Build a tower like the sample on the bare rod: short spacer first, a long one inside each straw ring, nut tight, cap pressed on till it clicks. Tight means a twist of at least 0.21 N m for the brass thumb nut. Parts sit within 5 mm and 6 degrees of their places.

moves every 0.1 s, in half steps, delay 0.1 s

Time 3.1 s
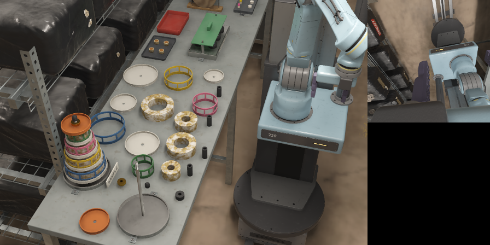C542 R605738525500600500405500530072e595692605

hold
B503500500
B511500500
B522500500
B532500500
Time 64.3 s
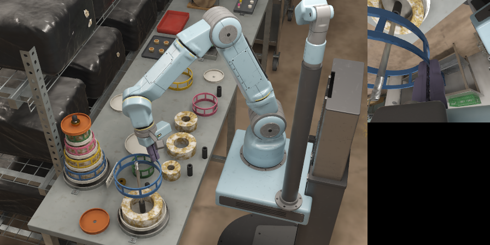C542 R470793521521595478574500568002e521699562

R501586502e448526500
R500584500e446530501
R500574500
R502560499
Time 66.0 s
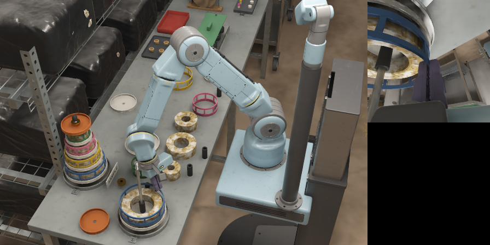C542 R470827522522595478573499568002e498713560

R500514500
hold
hold
hold
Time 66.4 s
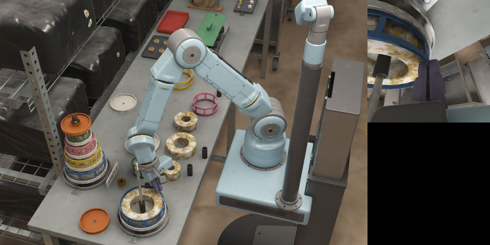C542 R470830522522595478573499568002e496714559

R498500496500500500510
R495500496500500500507
hold
hold
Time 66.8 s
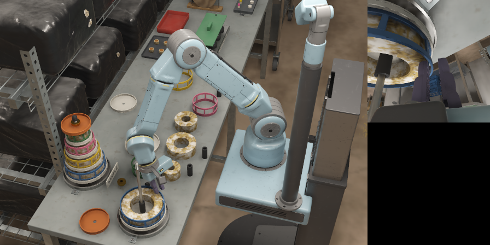C542 R469830522522595478573499568013e496715559

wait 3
R500484500
R499468503
R499470516
R495480534
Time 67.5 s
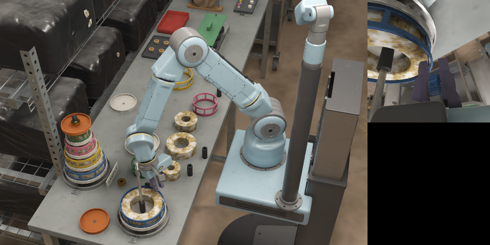C542 R469826522522595478573499568013e498713560

R493490560
R493494581
R490498596
R489502599
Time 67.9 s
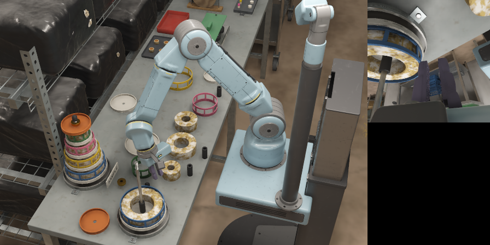C542 R468823534522595478573499568013e501710566

R488506601
R490506600
R490506600
R490508600
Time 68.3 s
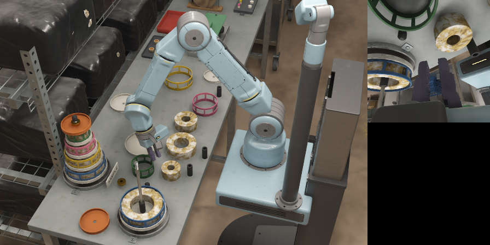C542 R466824556522595478573499568013e502710578

R490510600
R490510600498500501500
R488512601e500518559
R489512599e498520556
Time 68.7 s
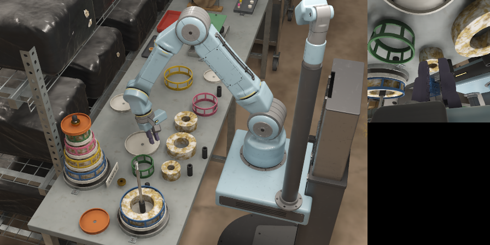C542 R463826579522595477573500568013e501713589

R491514593e497520549
R491516589
R493516572
R495514550501502502500
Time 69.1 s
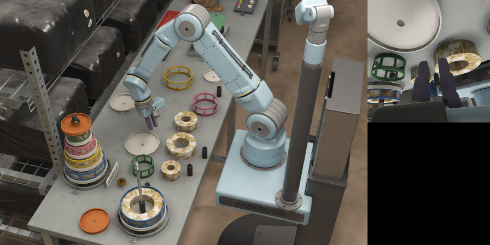C542 R461829600522595477573500568013e501718601

R498508526
hold
R500500500
hold
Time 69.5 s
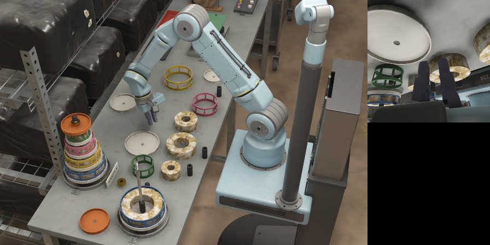C542 R461831607521595477574500568013e500720604

R500504500
R503524494
R508546489
R507554492
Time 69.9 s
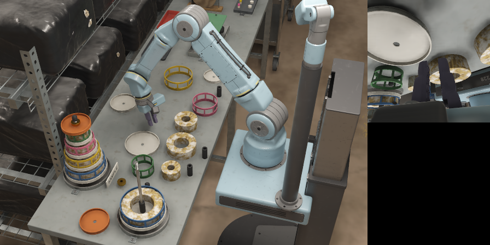C542 R461833606521595477574500568013e499721605

R504552495
R504540500
R504528503
R502514504
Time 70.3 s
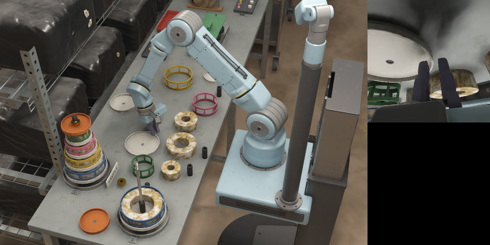C542 R462844605521595477573500568013e494727607

hold
hold
R500498500500500500487
hold
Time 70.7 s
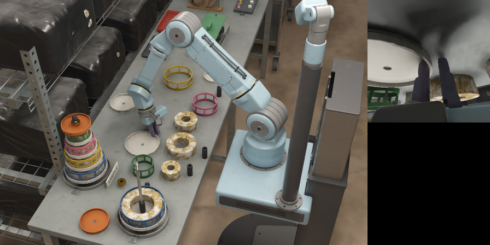C542 R462846605521595477574500568013e494728607

hold
hold
hold
hold
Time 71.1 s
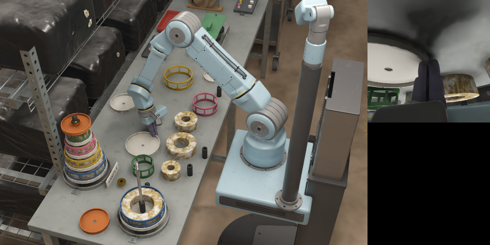C542 R462846605521595477574500568001e494728607

hold
hold
R501476497
R502448495
R502422483
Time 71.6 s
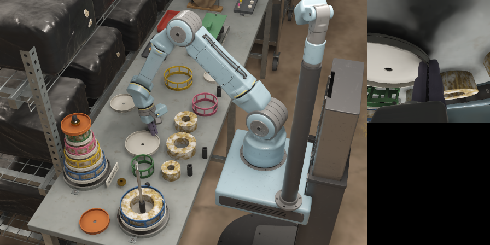C542 R462842605521595477574500568001e494727607

R500410470
R503402458
R504406448
R505410441
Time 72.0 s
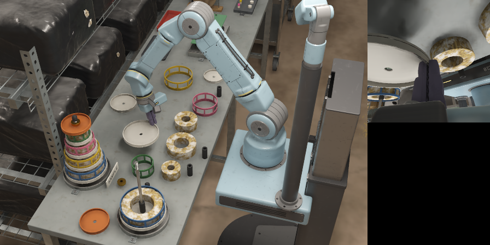C542 R463822598521595477574500568001e504714599

R506412434
R505416429
R504422426
R504428423
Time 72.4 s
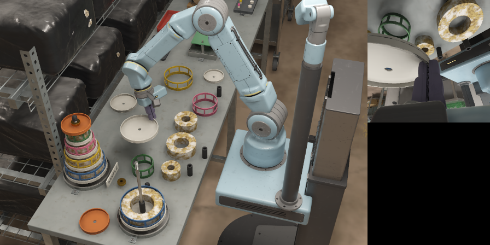C542 R464803583521595478574500568001e515704587

R507430419
R508432412
R507438410
R505446407
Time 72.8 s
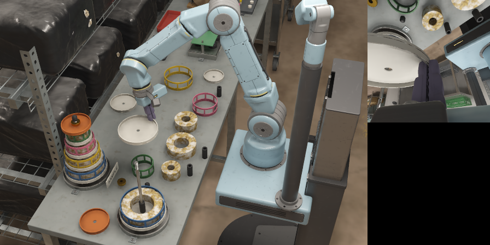C542 R466788564521595478574500568001e524698578

R506452404
R508460400
R509470398
R507482399
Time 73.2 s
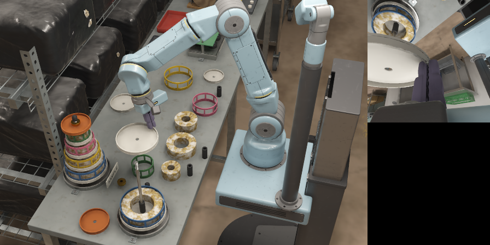C542 R467778543521595478574500568001e529696570

R507492403
R506502422
R503508446
R500506475
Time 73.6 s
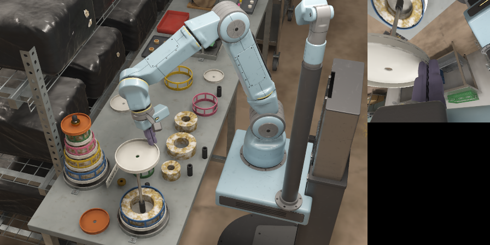C542 R469777524521595478574500568001e527696565

R501502493
hold
R500500500501498502500
Re499500507
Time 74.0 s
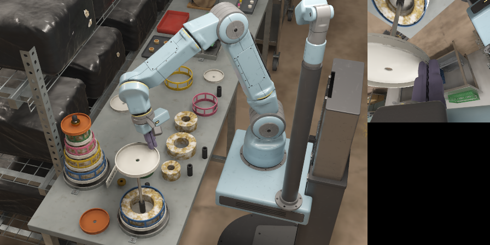C542 R469778522521595477574500568001e526696564

hold
hold
hold
R496500502
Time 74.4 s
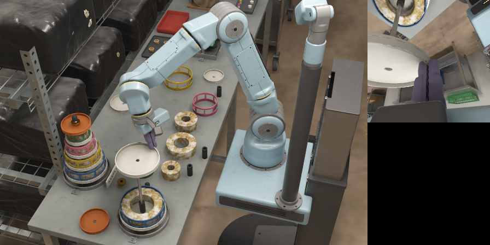C542 R469778522520595478573500568001e526697565

R492500502
R494506501
R498510501498502501500
R500514500
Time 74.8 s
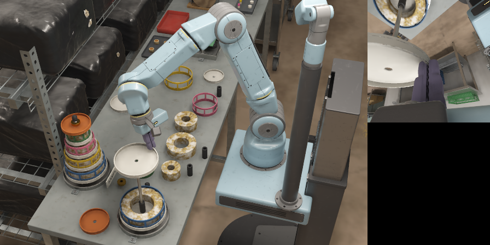C542 R468778522520595478573500568001e525697565

R500516500500500500500
R500530500
R502544499
R500558500
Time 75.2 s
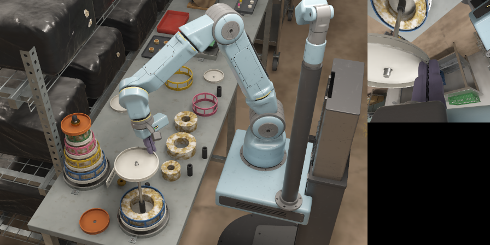C542 R468784522520595478573500568001e523698565

R500568500
R500574500
R501576502
R501574502
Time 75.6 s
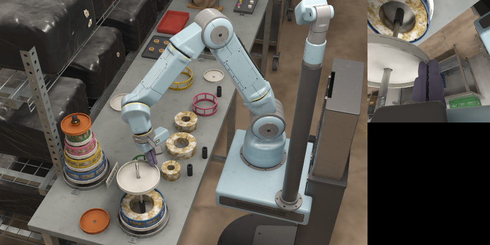C542 R468799522520595477573501568001e516701564

R500574500
R500574500
R500572500
R501562502
